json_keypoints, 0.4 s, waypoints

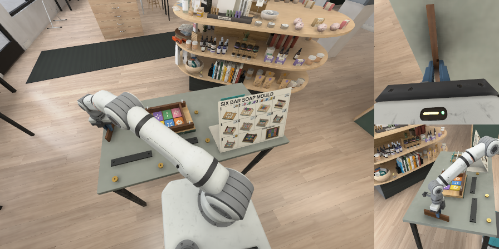R 565 518 856, 0 0 -100, -9 -100 0, 11. Base. Camera -4 137 1563, 59 -11 -80, -18 -98 0
{"arm": {"points": [565.3, 518.8, 975.8, 566.7, 533.9, 855.8, 563.8, 502.9, 855.9]}, "base": [0.0, 0.0, 0.000]}

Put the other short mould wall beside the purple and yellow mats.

{"arm": {"points": [565.0, 509.9, 1040.6, 565.7, 519.5, 920.5, 564.0, 499.4, 920.6]}, "base": [-0.1, 0.0, 0.000]}
